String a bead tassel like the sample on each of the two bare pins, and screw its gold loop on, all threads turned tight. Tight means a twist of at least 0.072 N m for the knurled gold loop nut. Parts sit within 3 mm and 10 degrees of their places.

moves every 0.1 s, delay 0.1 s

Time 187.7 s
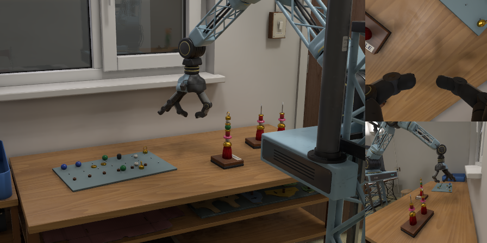C516 R507628706500600500410500543033t500471658i530624657m500527660r470625657e574493640

R450509483500498500500
R450509484
R450509483501499501500
R450510483501499501500
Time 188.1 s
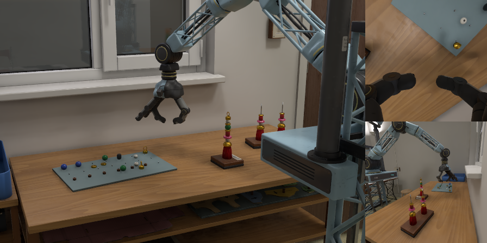C516 R485633699501600499409501541033t500471658i530624657m500527660r470625657e560501639

R450510483500498500500
R451510484
R451510484500499501500
R450509483501499501500
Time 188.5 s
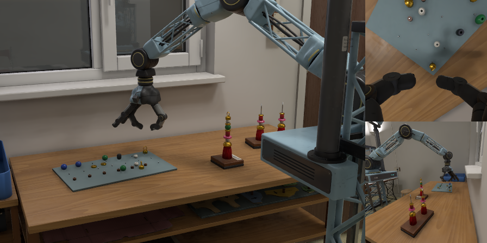C516 R463637692501600499408501540033t500471658i530624657m500527660r470625657e546512636

R450509483501499501500
R450511483500499501500
R453512484500498501500
R458514486
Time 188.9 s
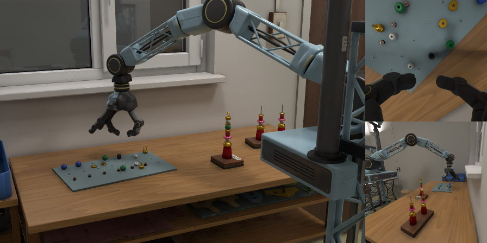C516 R441641685500600500408501538033t500471658i530624657m500527660r470625657e532526632

R466516488
R479516493
R491514498
R498507500500499501500
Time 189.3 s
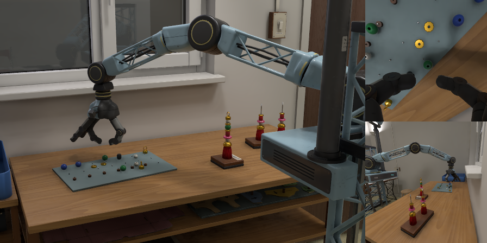C516 R426648680500600500407501537033t500471658i530624657m500527660r470625657e522542628

R500502500
hold
hold
R500508500
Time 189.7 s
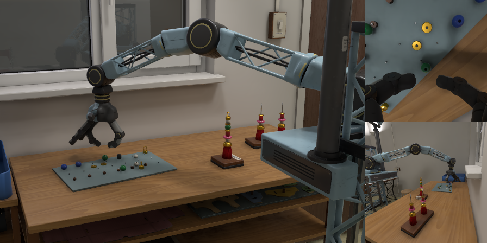C516 R425650680500600500407500536033t500471658i530624657m500527660r470625657e521544628

R500517500
R500524500
R500525500
R500520500
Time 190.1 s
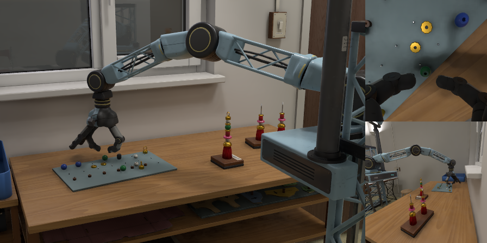C516 R425656680500600500407500536033t500471658i530624657m500527660r470625657e521547629

R500514500
R500507500
hold
hold
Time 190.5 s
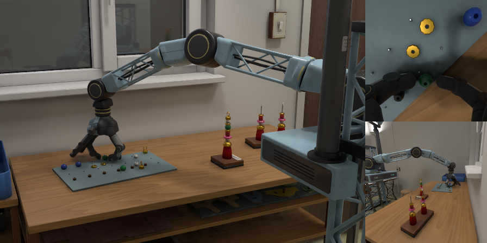C516 R425663680500600500407500536033t500471658i530624657m500527660r470625657e520552629

hold
Rt500505500m500496500
Rt500506500m500495500
Rm500495500
Rt500504500m500495500
Rm500495500
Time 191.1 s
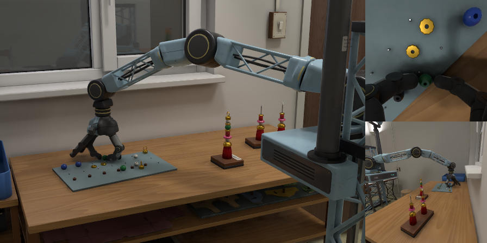C516 R425663680500600500407500536024t500476658i530624657m500523660r470625657e520552629

Rt500502500m500495500
Rt500503500m500495500
Rt500500499m500498499r500499501
Rt500502498i500497502m500496497r500495504
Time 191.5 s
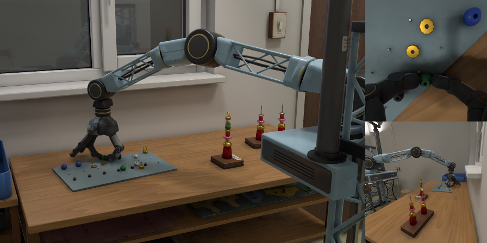C516 R425663680500600500407500536017t500478659i530624657m500518661r470625657e520552629

Rt500503497i500493506m500493495r500493506
Ri500492506r500492506
Rt500505498i500492506m500493497r500492506
Ri500492506r500492506
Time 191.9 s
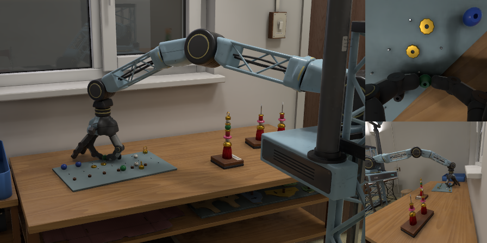C516 R425663680500600500407500536016t500478657i530617663m500517659r470617663e520552629

Ri500492505r500492505
Ri500492505r500492505
R500496500i500492505r500492505
R500491500i500492505r500492505
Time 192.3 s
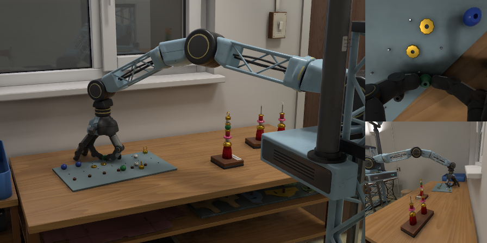C516 R425663680500600500407500536016t500478657i530608669m500517660r470608669e520552629

R501483500i500492505r500492505
R502476500i500493504r500491504
R508472503
R518472506
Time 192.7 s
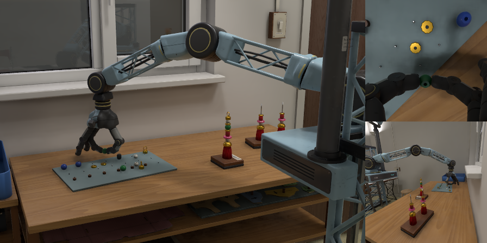C516 R425655680499600500407500536016t500478657i530599675m500517660r470597675e521547629

R530474511
R541477514500501499500
R547481516e532459512
R549484516
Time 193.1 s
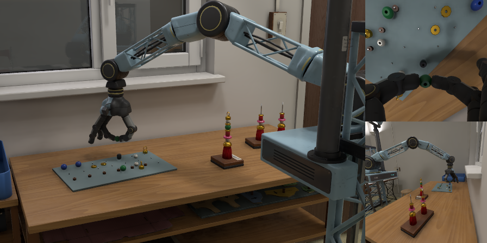C516 R440644685500600500407500537016t500478657i530598676m500517660r470595676e529530631

R550486517
R550486517
R550486517500501500500
R550486517
